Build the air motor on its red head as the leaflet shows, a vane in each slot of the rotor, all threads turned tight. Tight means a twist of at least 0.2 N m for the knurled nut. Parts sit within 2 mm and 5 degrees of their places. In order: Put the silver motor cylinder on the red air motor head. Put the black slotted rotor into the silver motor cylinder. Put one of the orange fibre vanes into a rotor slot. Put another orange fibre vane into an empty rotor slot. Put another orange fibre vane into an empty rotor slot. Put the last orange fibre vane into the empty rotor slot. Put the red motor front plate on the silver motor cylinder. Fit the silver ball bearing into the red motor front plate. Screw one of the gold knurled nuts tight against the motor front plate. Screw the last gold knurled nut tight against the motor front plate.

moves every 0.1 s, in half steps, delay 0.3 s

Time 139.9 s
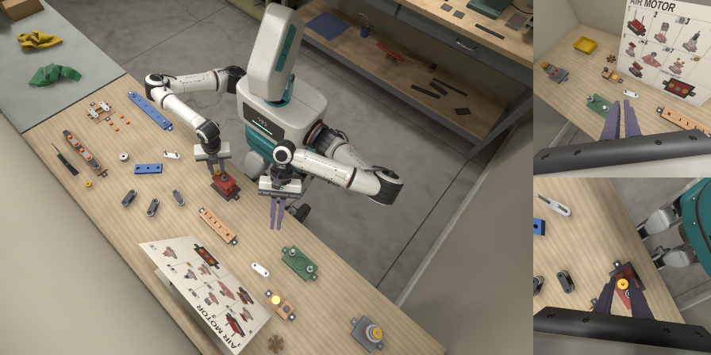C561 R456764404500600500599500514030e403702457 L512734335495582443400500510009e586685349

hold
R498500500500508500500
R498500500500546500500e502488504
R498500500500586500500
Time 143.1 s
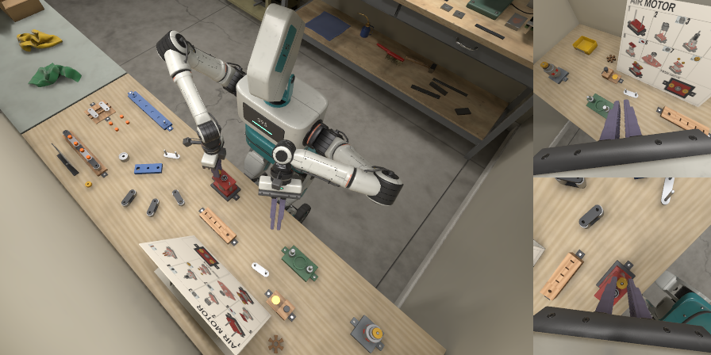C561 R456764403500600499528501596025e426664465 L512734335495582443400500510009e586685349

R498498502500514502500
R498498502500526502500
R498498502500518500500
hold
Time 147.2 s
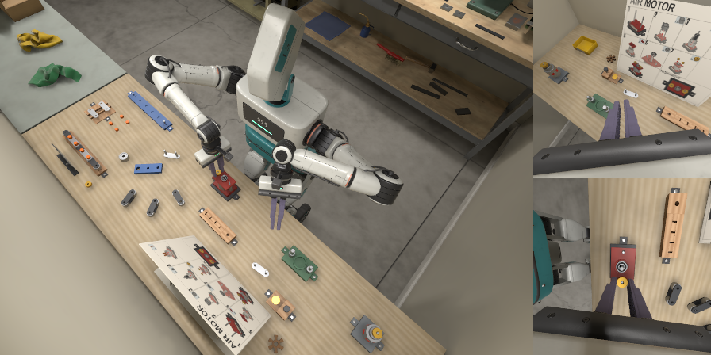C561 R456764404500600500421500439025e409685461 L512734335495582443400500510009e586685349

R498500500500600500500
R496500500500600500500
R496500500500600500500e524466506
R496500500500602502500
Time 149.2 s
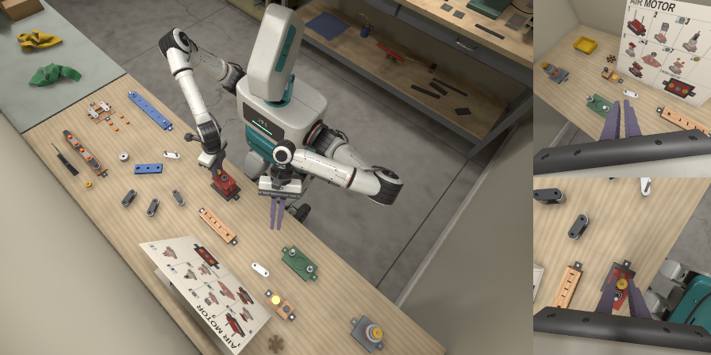C561 R456764404500600499545500589025e428662465 L512734335495582443400500510009e586685349

R500500500500502500510
R500500500500500500505
hold
hold
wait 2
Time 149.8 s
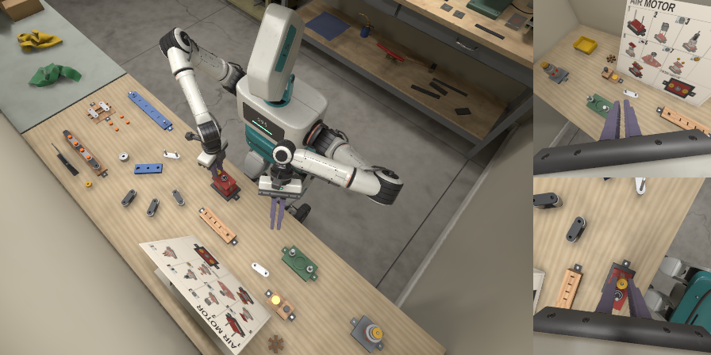C561 R456764404500600500548500588025e429662465 L512734335495582443400500510009e586685349

hold
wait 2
R498476500
R490454500500498502513
R460458501500492506500
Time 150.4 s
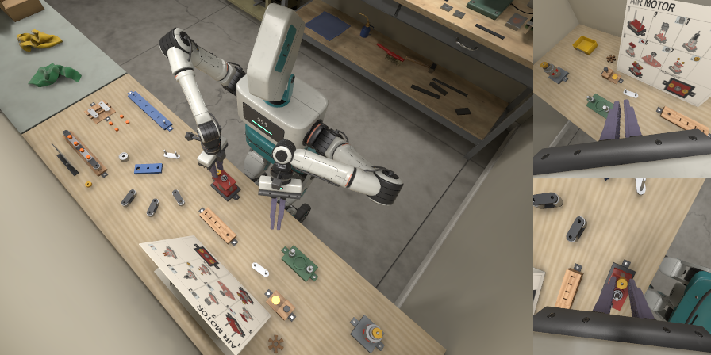C561 R456764404500600500548500588030e429662465 L512734335495582443400500510009e586685349

R428474501500484510500
R406492500500480514500e462520519
R396504500502478516500e452532517
R394510498500478516500e452538517
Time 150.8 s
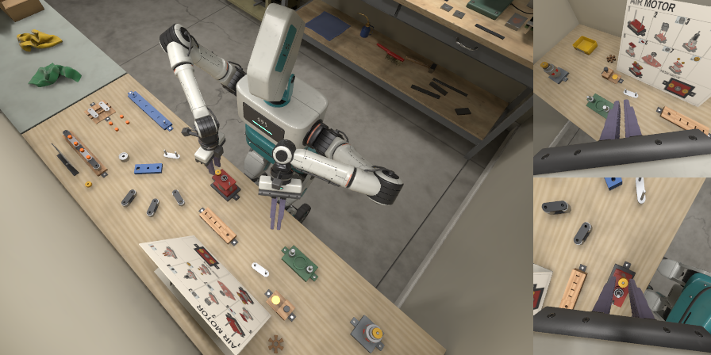C561 R452757404498600499545502589040e428661469 L512734335494582443400500510009e586685349

R394510498500478516500e454538521
R396508498500478516500e456542521
R396508498500478516500e460542523
R396510498500476516500e462544523
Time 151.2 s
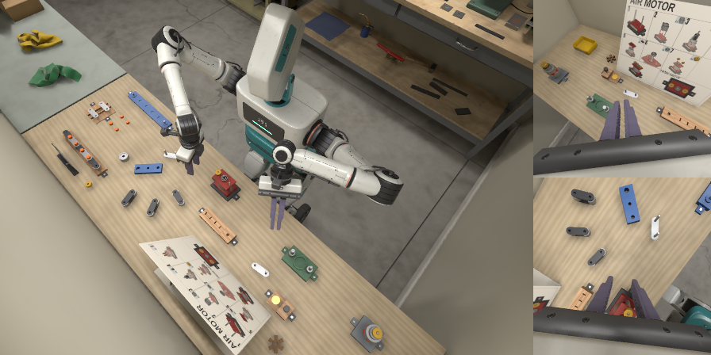C561 R429757403488599498529505595043e418667474 L512734335495582443400500510009e586685349

R394508498500476518500e464542523
R394508498498478518500
R396508496498478516500e476534524
R398508496500478516500e476540522
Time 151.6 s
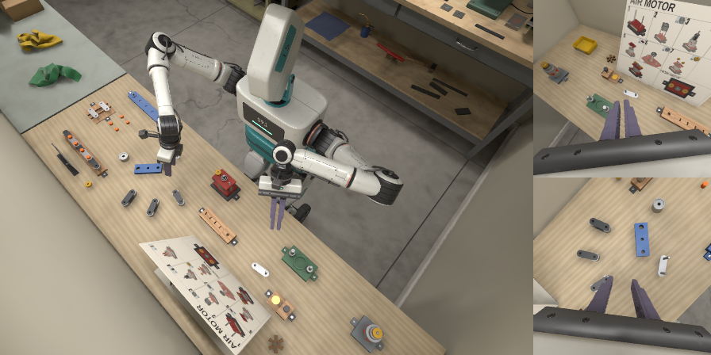C561 R406759403477597495511508599043e408677479 L512734335494582443400500510009e586685349

R398508498500478516500
R396506496500478516500
R396506496500478516500e484532516
R396506496498478518500e482540518
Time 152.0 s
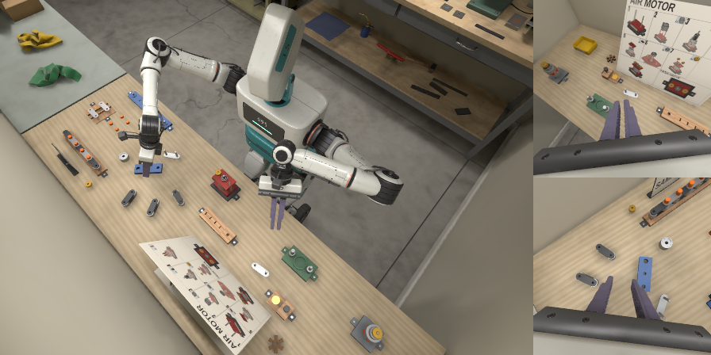C561 R383761402467594490493509599043e402686484 L512734335495582443400500510009e586685349

R396508496498476518500
R398508496498476516500
R398506496498478516500
R398506494500478516500
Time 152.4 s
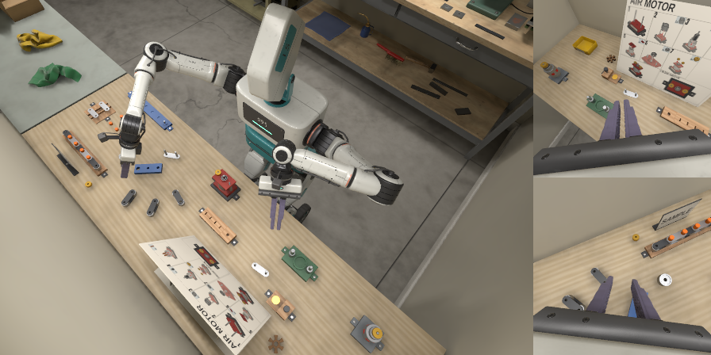C561 R359762402458589483475507597043e398693487 L512734335494582443400500510009e586685349

R400510494500478516500
R412522492498482514500
R428534489498486510500
R454540487498492506500
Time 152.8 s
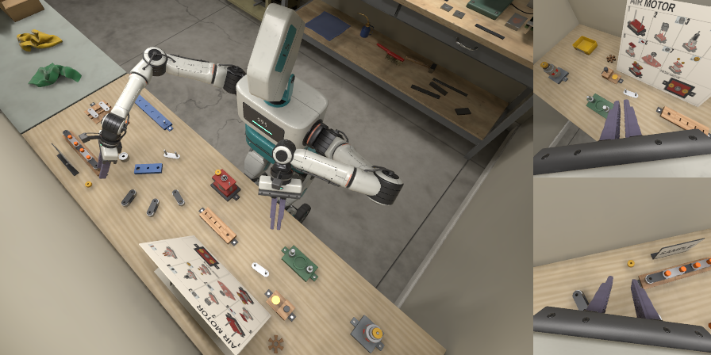C561 R336764401452584475458503591043e396700488 L512734335494582443400500510009e586685349

R476538488498496504500
R492522492
hold
R502500498
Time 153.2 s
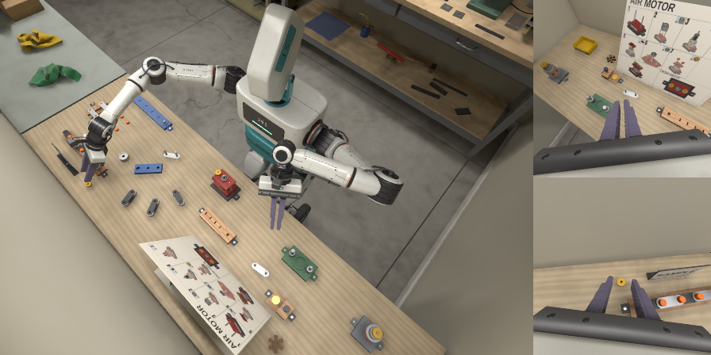C561 R320771400449581469448500585043e394707483 L512734335495582443400500510009e586685349

hold
R500502498
R494518496
R488534494
R486540492
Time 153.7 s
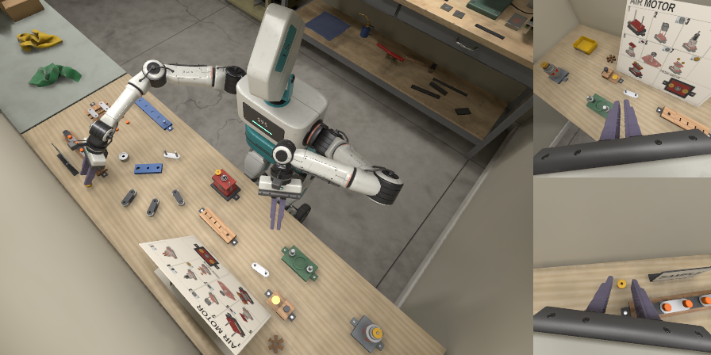C561 R319774399449580468447500585043e394708482 L512734335495582443400500510009e586685349

R486536494
R490524496
R496512498500500500500
hold
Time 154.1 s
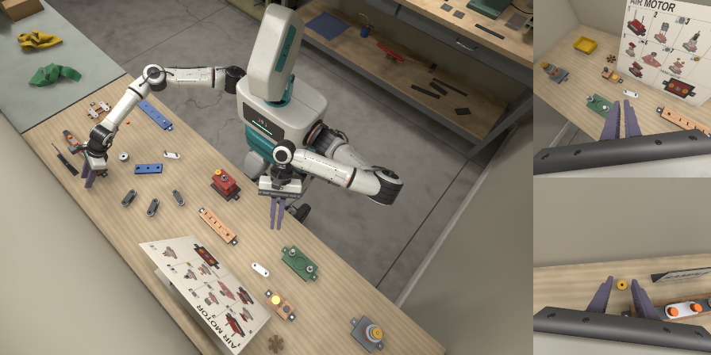C561 R317780398449580468447500585043e394712479 L512734335495582443400500510009e586685349

hold
R500500500500500500478
hold
hold
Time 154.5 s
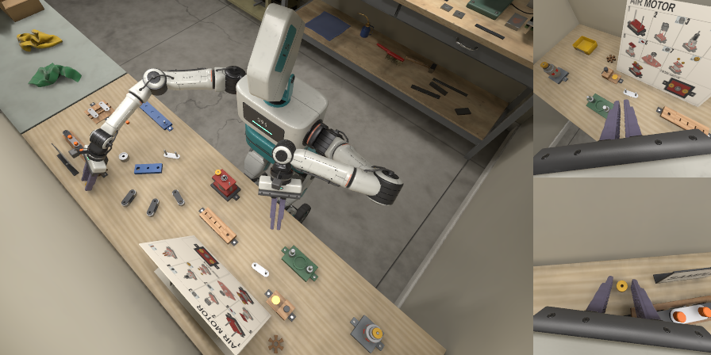C561 R315783397449580468447500585043e394714477 L512734335495582443400500510009e586685349

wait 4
R500500500500500500494
hold
hold
R500478500
R500452500
R508428500e504460508
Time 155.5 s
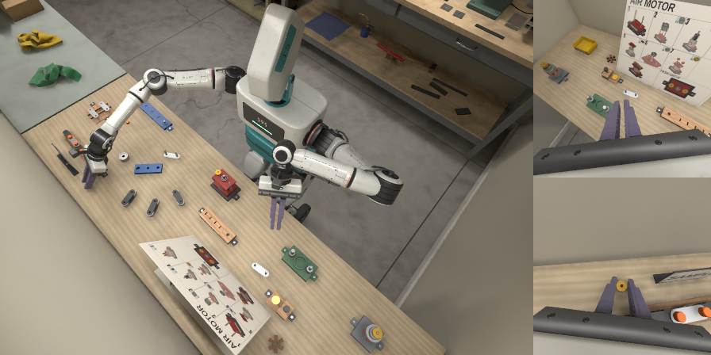C561 R315783397449580468447500585025e394714477 L512734335495582443400500510009e586685349

R522420500500498500500
R554436497500494500500
R584464496500492498500
R598480496500490500500
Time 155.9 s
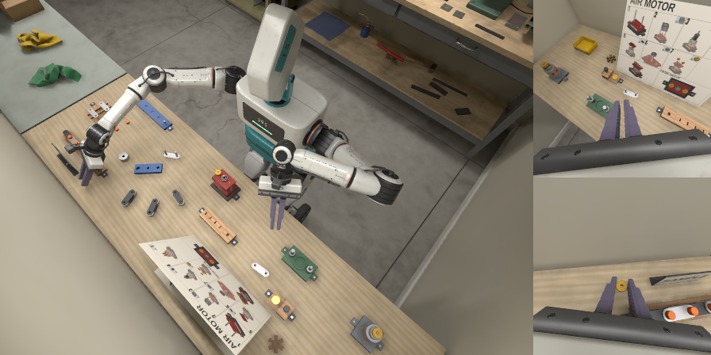C561 R316774397449580468447500585025e395709478 L512734335495582443400500510009e586685349

R604488496500490500500
R606492494502490498500
R604492494502490498500
R604492494500488498500e506484520
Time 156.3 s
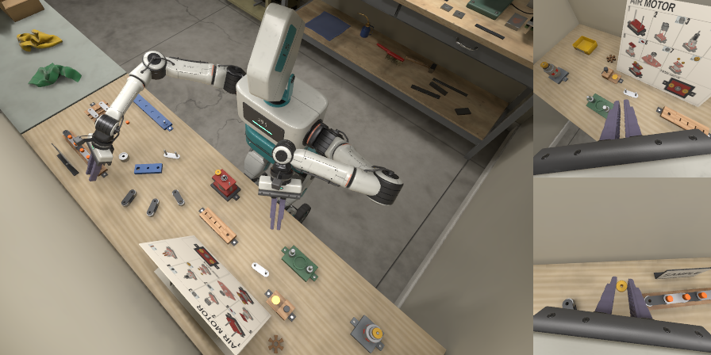C561 R332764396450579465443500582025e395701488 L512734335495582443400500510009e586685349

R604492496500488498500e508480516
R604490494500490498500
R606490494500490498500
R606490494500488500500
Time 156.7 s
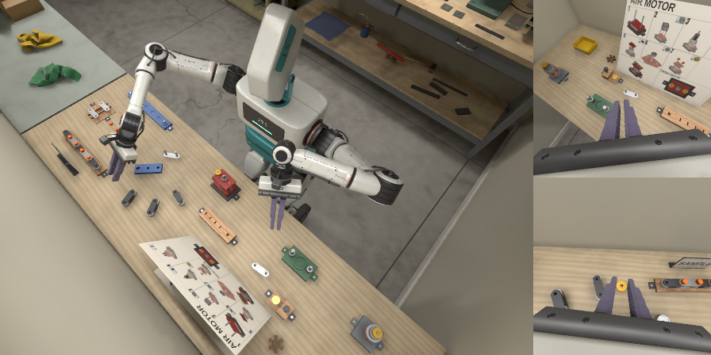C561 R356762395453580461436500577025e396698495 L512734335495582443400500510009e586685349

R604492494500490500500
R604490494502490498500e508476482
R604490494502490498500e510470478
R604490494500488498500e513472472
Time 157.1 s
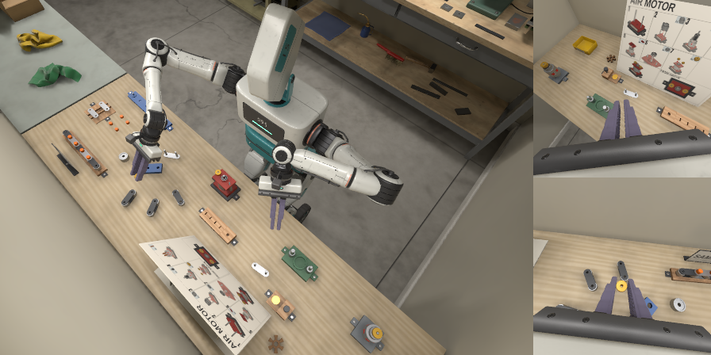C561 R379759394457579458430500572025e398695496 L512734335495582443400500510009e586685349

R604490496500488500500
R602492496500490500500
R602490494500490498500
R604490494500490498500e525464450
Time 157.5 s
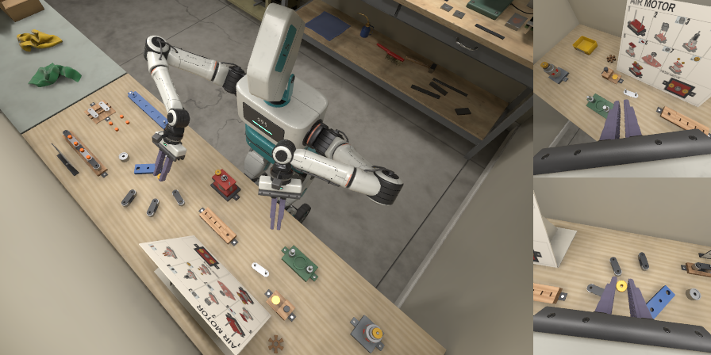C561 R402757393460580455425500566025e400689491 L512734335495582443400500510009e586685349

R604490494500490500500e531460447
R604490494500488500500e537464443
R604490496500488498500e541466443
R604490496500490498500e545468441
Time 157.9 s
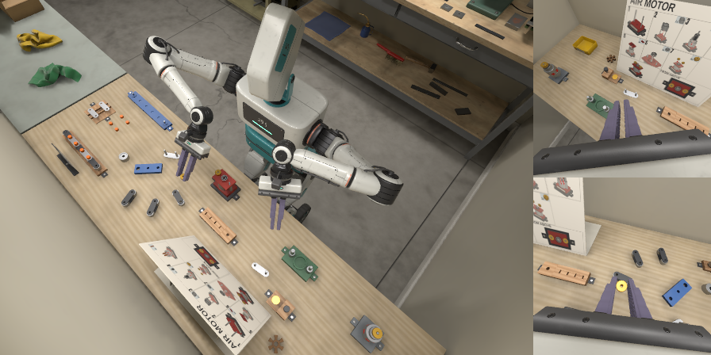C561 R426755392464580451420500560025e404682481 L512734335495582443400500510009e586685349

R602492496500490500500e551472439
R594498494500490500500e551476443
R582508496500490498500e547484449
R552524497
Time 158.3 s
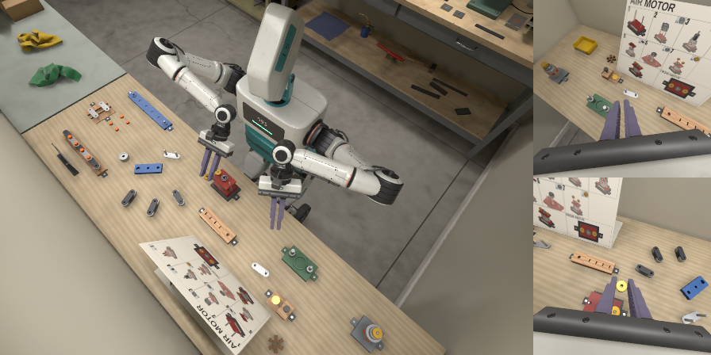C561 R449753391468580449415500553025e414674468 L512734335495582443400500510009e586685349

R522534498
R506524500
R502506500500498500500
hold
